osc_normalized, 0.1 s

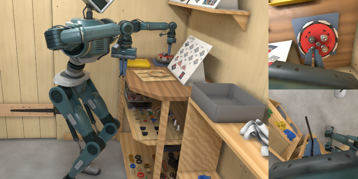R 381 -356 1027, 0 0 -100, -99 -13 0, 4. L 432 644 946, 0 0 -100, -6 100 0, 9. Base. Camera 758 -1472 1388, -25 90 -35, 95 30 7

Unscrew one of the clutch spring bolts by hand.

[0.000, 0.000, 0.000, 0.000, 0.000, 0.000, 0.99, 0.002, 0.000, 0.000, 0.004, -0.003, 0.333, 1.00, 0.000, 0.000, 0.000]
